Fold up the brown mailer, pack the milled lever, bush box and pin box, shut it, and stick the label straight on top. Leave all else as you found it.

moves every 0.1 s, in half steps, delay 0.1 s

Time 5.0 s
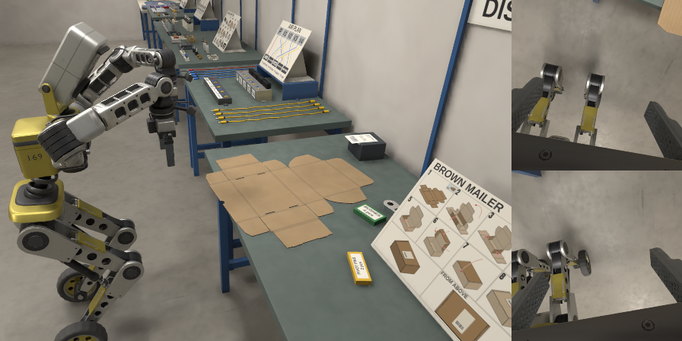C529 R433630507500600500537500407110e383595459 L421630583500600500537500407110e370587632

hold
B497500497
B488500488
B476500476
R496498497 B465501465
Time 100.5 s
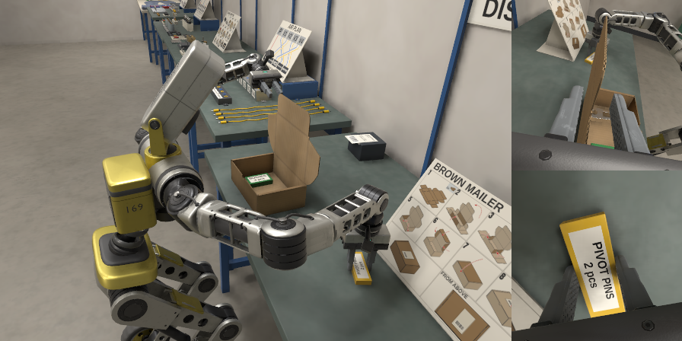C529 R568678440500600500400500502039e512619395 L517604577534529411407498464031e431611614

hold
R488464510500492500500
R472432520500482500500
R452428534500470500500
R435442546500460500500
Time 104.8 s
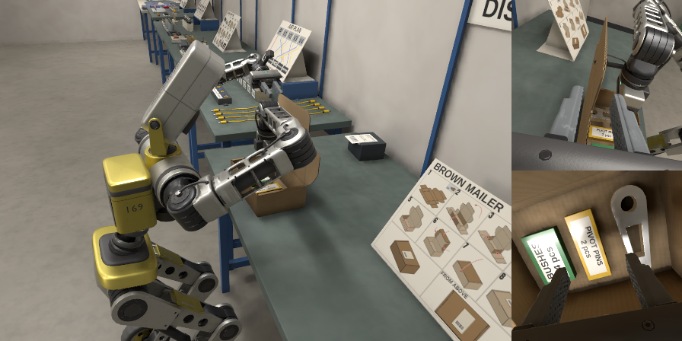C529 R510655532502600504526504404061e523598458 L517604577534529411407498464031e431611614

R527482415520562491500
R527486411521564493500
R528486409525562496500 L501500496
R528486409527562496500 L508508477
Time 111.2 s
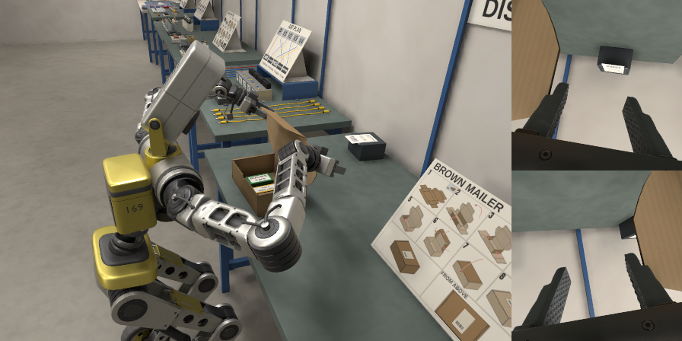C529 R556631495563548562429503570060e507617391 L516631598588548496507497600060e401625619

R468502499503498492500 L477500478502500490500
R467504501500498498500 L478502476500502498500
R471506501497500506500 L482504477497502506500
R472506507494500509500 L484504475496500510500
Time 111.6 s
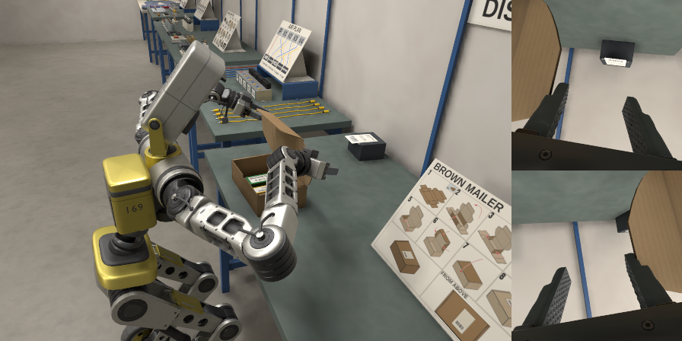C529 R550631493565543563429505570060e505619388 L511631595590543497506494600060e395627618

R469504513494496511500 L487504471496502511500
R468504521494486509500e503482507 L492504464498514512500
R471504528495472505500 L499504459501528508500
R482502532495456503500 L508502463501544504500
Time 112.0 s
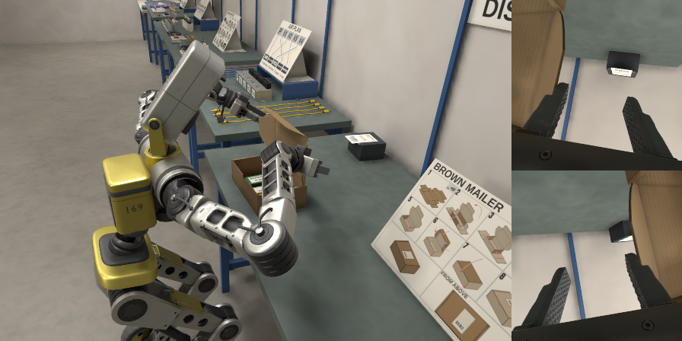C529 R543631495559549564425502566061e506617389 L507631589587549492511498599060e396626618

R495498532498444502500 L519498471502556502500
R501494531498440500500 L522496475502560502500
R494496535498436498500 L519496469502566500500
R483496540498432498500e542512538 L515498460502570500500
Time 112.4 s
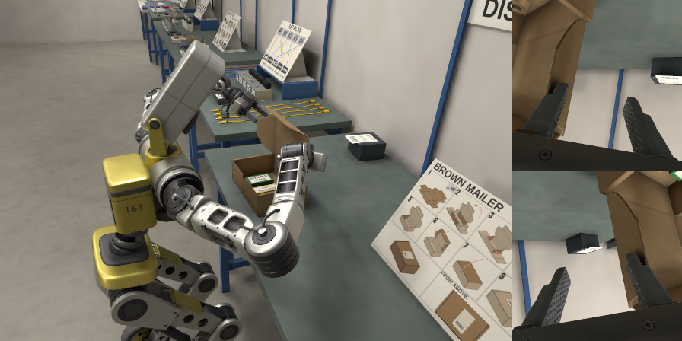C529 R541631502530552580406502533061e507618390 L510631582576552461548497588061e402625619

R479498543498428500500e559526557 L514498452500570500500
R475500551500426500500e565518574 L518498444500572500500
R473500552502432500483 L516500444502568500483
R469500539500446500500 L506500450502554500500
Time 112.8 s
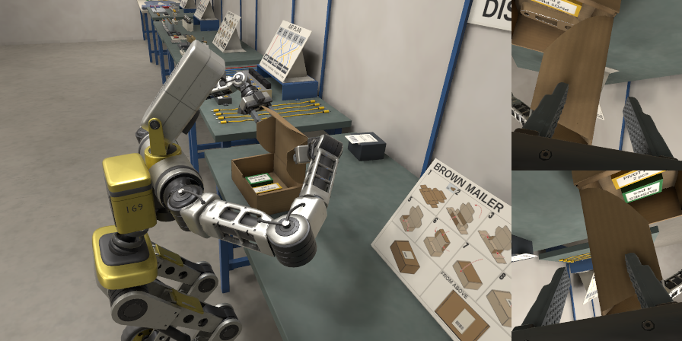C529 R538631512485553583402503480061e518621402 L514631573545553428586497551061e421624619

R474500524500464498500 L498500465500536500500
R486500512500484498500 L499500484500516500500
hold
hold
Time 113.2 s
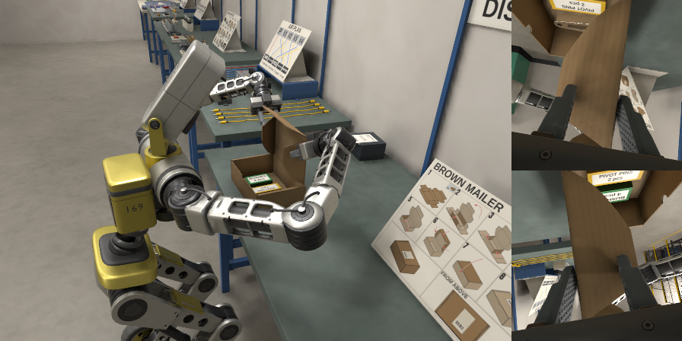C529 R533630517462553576412504453044e525622413 L514631565522553418597496524044e434624616

L500500500
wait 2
R483506495504500487500 L485504493504500489500
R469510489509498473500 L470508487510500475500
R462512485510494465500 L464512484514506466500
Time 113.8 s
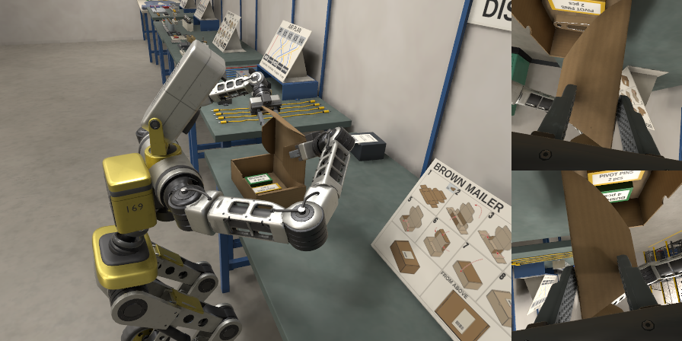C529 R532631517464553577412508453044e524622411 L513631565524553419597493524044e432624617

R462518487511490461500 L466516484517512462500
R458528485512482451500 L460526483524518455500
R452536482512476441500 L452536482531522450500e436512507
R455544478508476439500e474506463 L452542486535524449500e435510503
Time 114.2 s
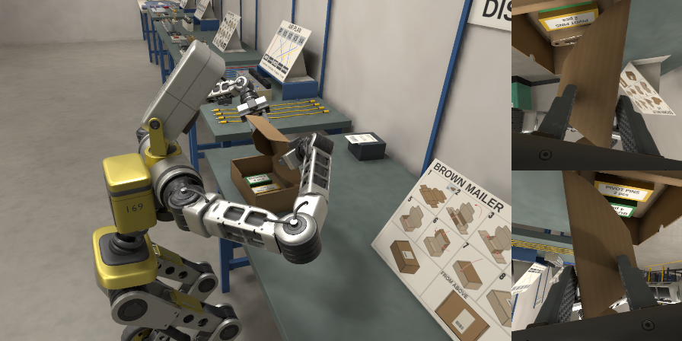C529 R523635514475556579423538449044e520624403 L505635561534556424591462513044e420627619

R463548478504478440500 L457546493537522451500
R471546481503482446500 L466544496534518457500
R481538481504488454500 L475536502528512464500
R497510469502494474500 L478510521516506480500
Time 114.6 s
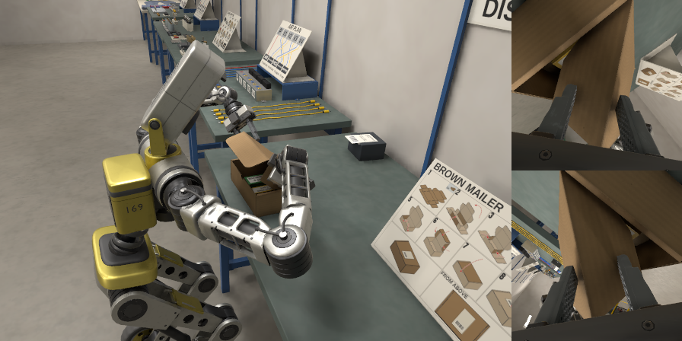C529 R515644509488560579457569441044e514626396 L496644559544560434571431485044e406630620

R512482453499498492500 L479482541505502495500
R521470449 L481470552
R520470453 L481470550
R513482470 L489482531500500500500
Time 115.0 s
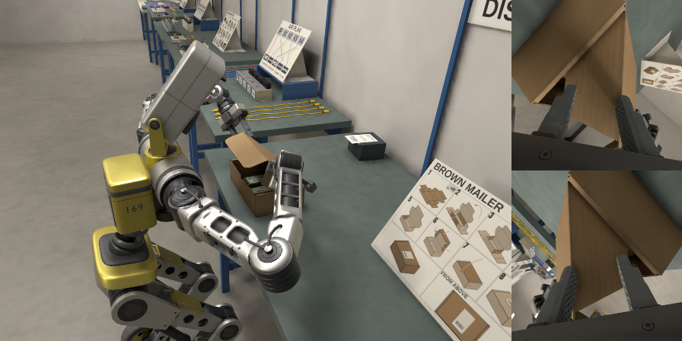C529 R517643500494561579468574441044e507628388 L491643567548561437564426478044e398631619

hold
R500500500
L500500500
R500496500497500504540 L504496501497498504460
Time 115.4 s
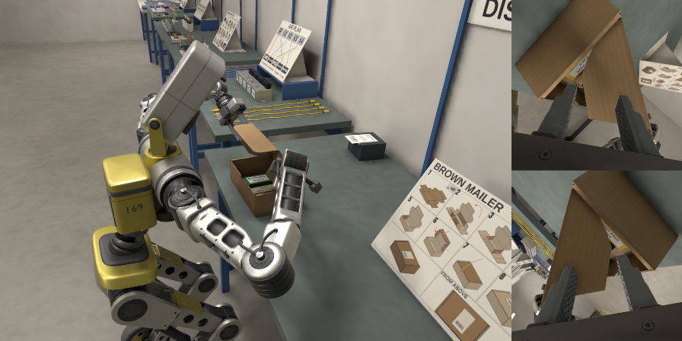C529 R518640497494561579468574441044e505628386 L490640571548561437564426478044e396631618

R502472500487508518540 L521478497488484520460
R502448502476516534534 L539458495479470541460
R499440504473518542500e542452550 L548450492476464549500e580466505
R497442506471520542500 L548448492476462549500
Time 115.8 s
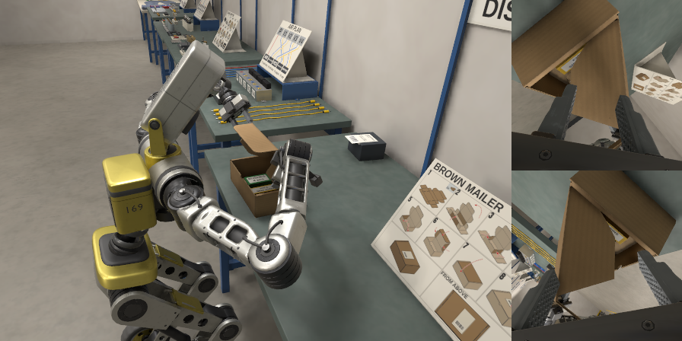C529 R518634497489567574455563437089e510625391 L494635570546563437577436492044e404629620

R494448511469522539500 L546446492476460549468
R492458521469522539500 L548452494476460549500
R491468529467522537500 L546466494476460549500
R488476536466522535500 L542486493478458549500
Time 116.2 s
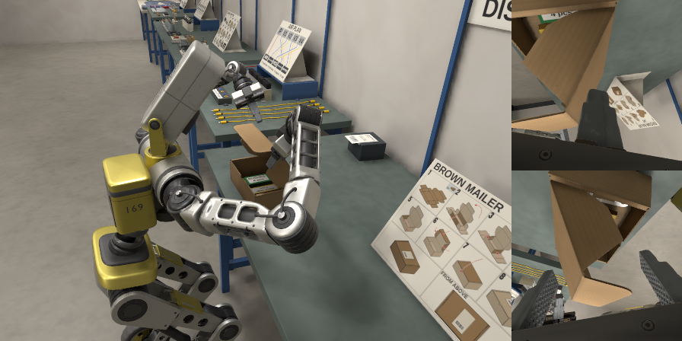C529 R517623499477577559429529435089e518614404 L505624568539567437592471526000e421620618

R484484548466524533500 L536520494479458549500
R480494556464524530500 L531548495482458548500
R478498559465522529500e510456583 L529562497482458548500e519498495
R477500563469522525500 L527564496484456548500
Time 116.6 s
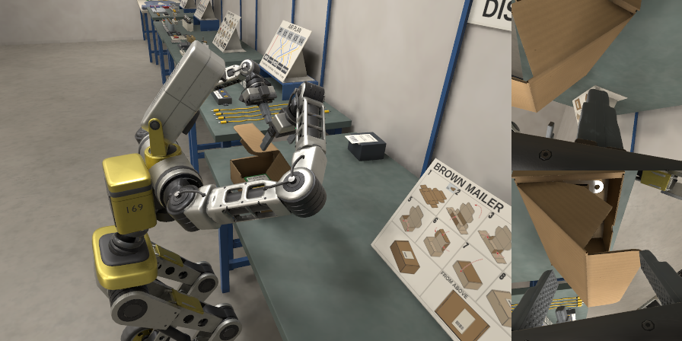C529 R514619509465583543416492446089e523604421 L513627567533571438582511556000e430617616

R477500565474518520500 L527564496484456548500
R476500569479514515500 L527566496486456548500
R475500573486510512500 L527566496486454548500
R474500573490506509500 L527564494488454547500
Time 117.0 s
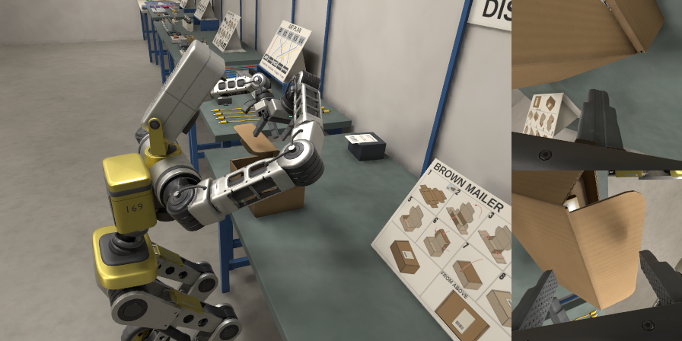C529 R508619524456585530413468462089e524597440 L519642566526575439549545575000e436617614

R473500575495504505500 L527566496490454547500
R473502577e482488570 L529566497490454547500
R473502577 L527564496490454547500
R474504571 L521560493490456545500
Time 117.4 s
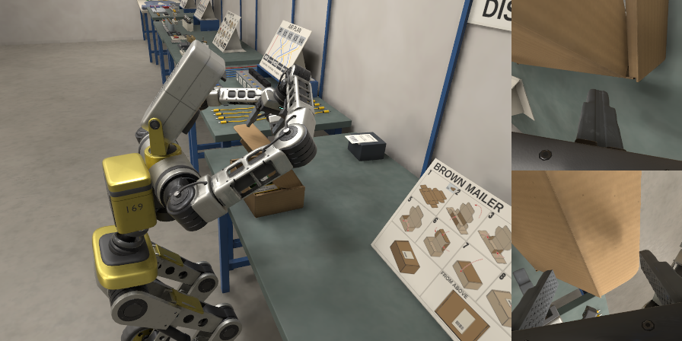C529 R503619540453584527413462467089e521595457 L525656565519577440502561579000e444619611

R477520541 L498536489495472528500e507496495
R482534509 L472512487
R490526496 L473498491
hold
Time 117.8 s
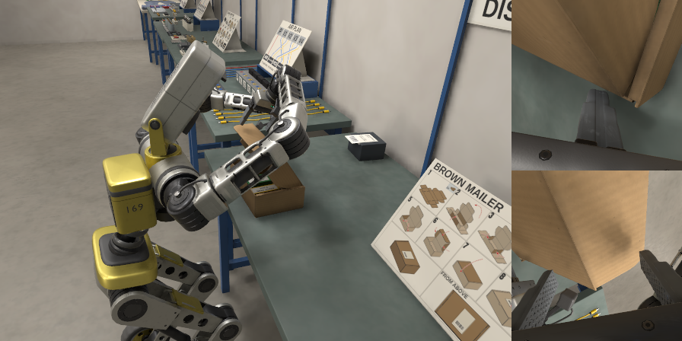C529 R498623550454584527413463467089e519595465 L525665563515579440472561574000e446619610

L500500500
hold
R498502498
R489522496503502494500
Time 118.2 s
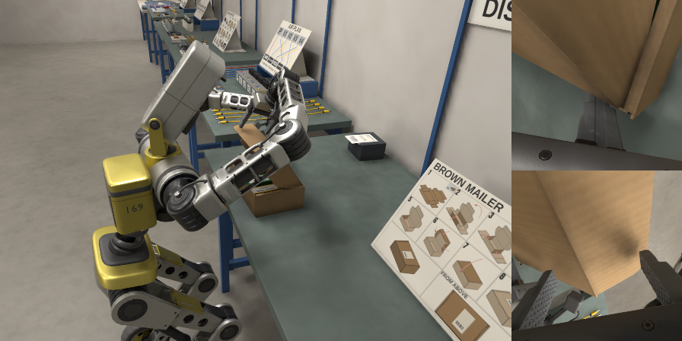C529 R497625550454584528413463467089e520596465 L523665563515579440472561574000e445619611

R479542492505502485496
R475544490509502473500
R475542490515500462495
R477546492518500452500
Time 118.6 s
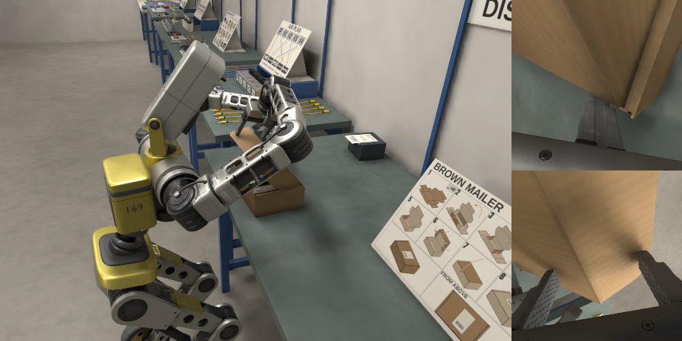C529 R493631548464588532409475467085e520594460 L523665563515579440472561574000e445619611

R481546493519500448491e464444476
R490534496516500454500
R502520500513500462489
R510514502512500467500
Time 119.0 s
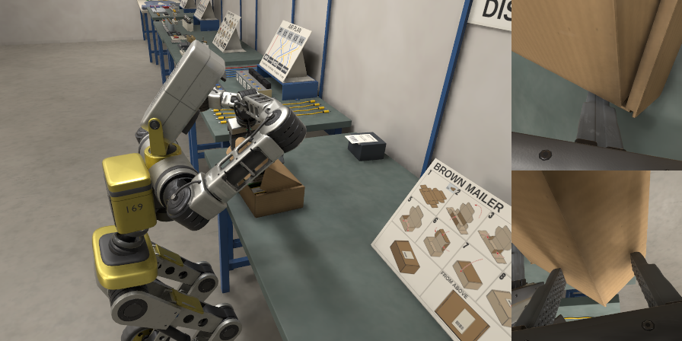C529 R489640547497590544407513466071e513584455 L523664563515579440472561574000e445619611

R510512502511500469490
R510512504511500471500
R506514503509500471503
R500520500508500475500
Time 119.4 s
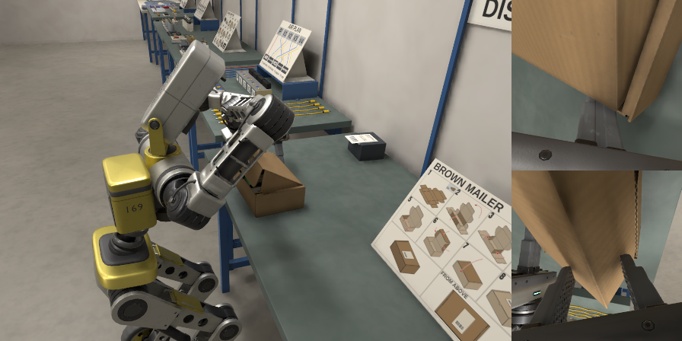C529 R491643547517584552413538468051e506577454 L523664563515579440472561574000e445619611

R492528497507500481506
R491532494505500485500
R487530496502500488525e468484523
R481520493494502511500e499502506
